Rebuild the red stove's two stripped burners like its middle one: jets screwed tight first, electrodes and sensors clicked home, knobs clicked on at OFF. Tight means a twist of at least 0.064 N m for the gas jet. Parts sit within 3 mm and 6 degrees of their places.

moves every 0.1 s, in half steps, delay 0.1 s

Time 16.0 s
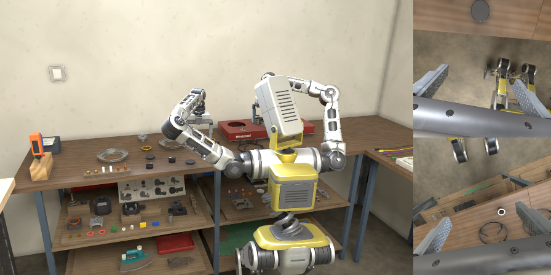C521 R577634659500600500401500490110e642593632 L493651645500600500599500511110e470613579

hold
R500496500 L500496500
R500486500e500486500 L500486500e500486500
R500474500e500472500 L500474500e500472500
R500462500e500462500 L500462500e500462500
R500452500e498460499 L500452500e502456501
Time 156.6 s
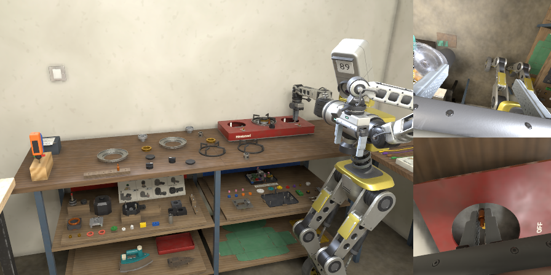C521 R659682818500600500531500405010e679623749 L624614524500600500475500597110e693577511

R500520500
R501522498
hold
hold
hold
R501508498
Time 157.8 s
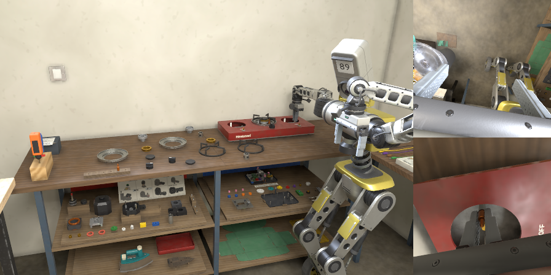C521 R659683818500600500532500405010e680624749 L624614524500600500475500597110e693577511

R500496500500500500500
hold
R499490502
R500468500e502490501
R500450500e500486500
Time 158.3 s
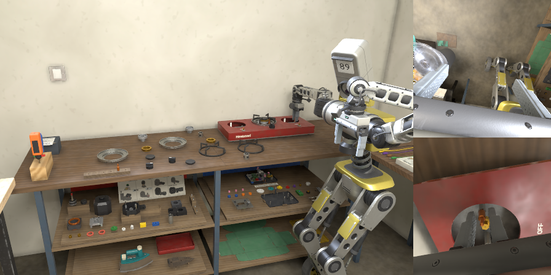C521 R659682818500600500531500405022e680623749 L624614524500600500475500597110e693577511

R501442498
R500442500
R500448500
R498462499
R500482500
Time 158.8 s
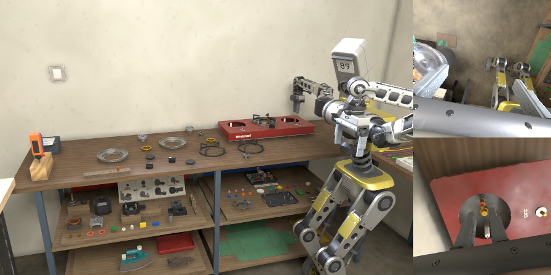C521 R659667818500600500532500405022e680617749 L624615524500600500475500597110e693576511

R500496500
hold
hold
hold
B501500500
B505500500
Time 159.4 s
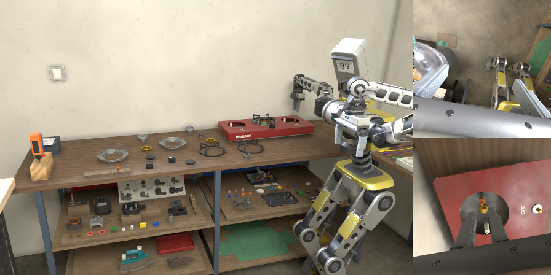C521 R659665818500600500532500405022e679616749 L624614524500600500475500597110e693576511

B511500500
B520500500
B528500500
B536500501
B543500501
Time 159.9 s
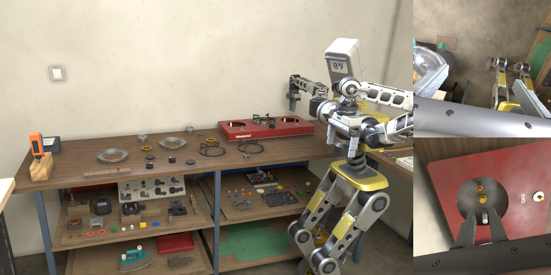C521 R649665816500600500532500405022e672616747 L615614522500600500475500597110e686576509

B550500501
B555500500
B560500500
B564500501
B567500501
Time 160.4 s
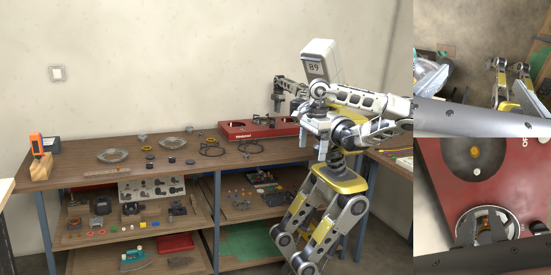C521 R620665808500600500532500405022e644616740 L587614514500600500474500597110e659576502

B569500501
B570500501
B570500501
B569500500
B568500500
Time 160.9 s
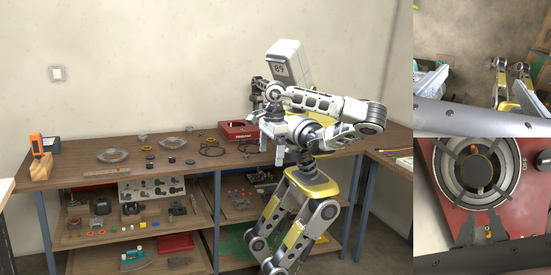C521 R582665799500600500532500405022e607616731 L550614505500600500474500597110e623576493

B565500501
B561500501
B556500501
B551500500
B545500500
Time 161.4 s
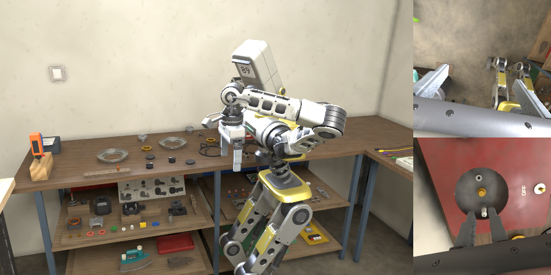C521 R549665790500600500532500405022e574616722 L518614496500600500474500597110e590576484

B538500500
B531500501
B523500501
B515500500
B507500500
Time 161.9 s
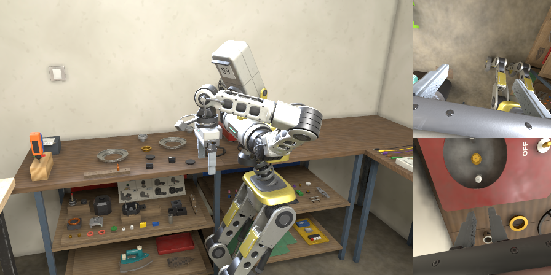C521 R532665785500600500533500405022e554616717 L501615491500600500474500596110e571576479

hold
hold
hold
hold
R482500480500496500500
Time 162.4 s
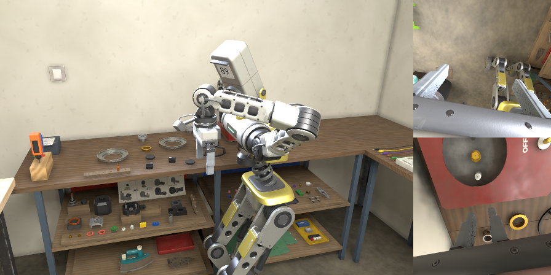C521 R531665785500600500533500405022e553616717 L500614491500600500474500596110e569576479

R461502458500492500500
R442502440500490500500
R430502430500488500500
R426502424500486500500e520512492
R425504422497486501500
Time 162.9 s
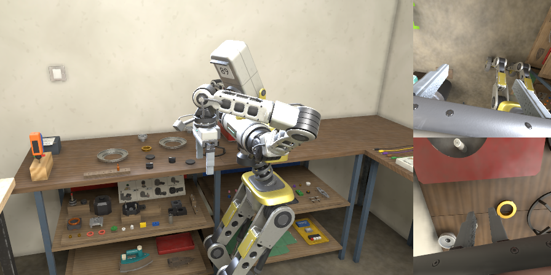C521 R518665771500600501541501409022e560616714 L500614491500600500474500596110e569576479

R425504422497486501500
R425504422500486500500
R424502423500486500500
R422504422499484502500e479506510
R422504422499484502500e469510513
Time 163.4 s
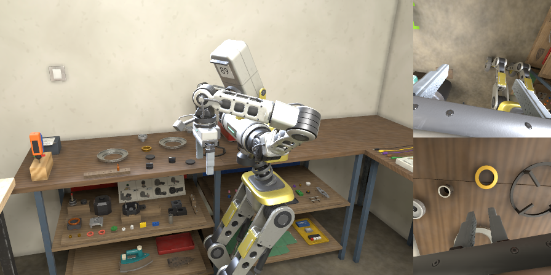C521 R497666750500600501553500415022e560617714 L500614491500600500474500596110e569576479

R424504423498486499500e460508516
R424504423498486499500
R424506423499486502500
R427508423499486502500
R427508423500486500500
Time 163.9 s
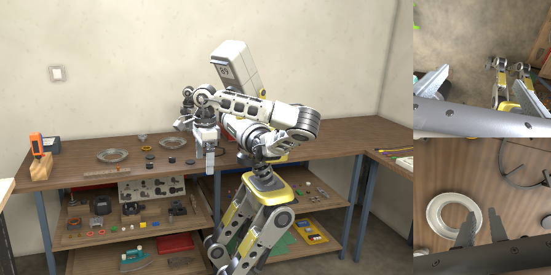C521 R476668729500600500564500423022e549618718 L500614491500600500474500596110e569576479

R424508423500486500500e426502512
R424508423500486500500e421508509
R424508423500486500500
R425508422499486502500
R424508423499486502500
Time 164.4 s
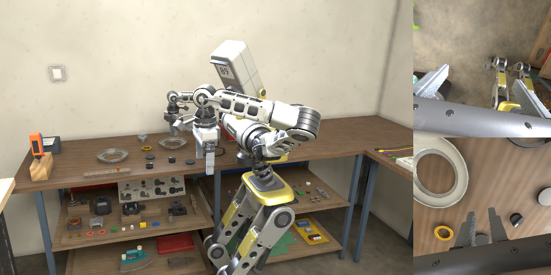C521 R455670708500600501574500432022e528619721 L500614491500600500474500596110e569576479

R426510424500486500500
R426510424500486500500
R424510423499486502500
R425512422499486502500
R425512422500486500500
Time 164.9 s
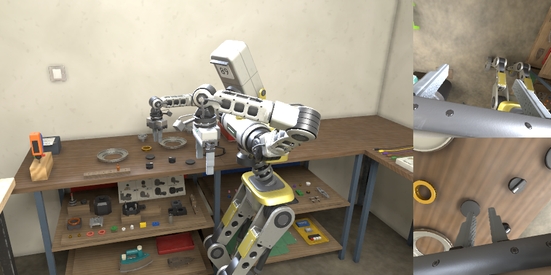C521 R435673687500600500582500443022e504619716 L500614491500600500474500596110e569576479

R426512424500486500500e414502453
R426512424500484500500e420502447
R426510424499484502500e420500440
R424510423501486503500e424504431
R424510423501486503500
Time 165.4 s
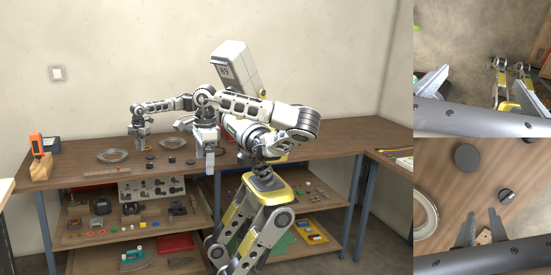C521 R414676666501600500589500455022e480621702 L500615491500600500474500596110e569576479

R427514423500486500500
R429514427500488500500
R435514433500488500500
R447512446499490502500
R463510462501492503500
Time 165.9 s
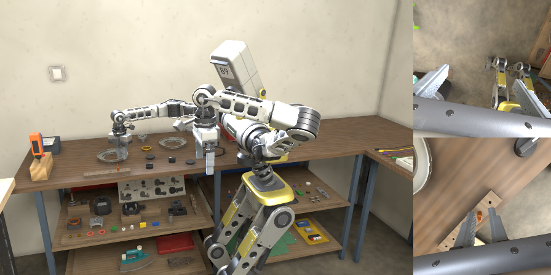C521 R395679646501600500594499466022e462622678 L500614491500600500474500596110e569576479

R481506482
hold
hold
hold
R500500500
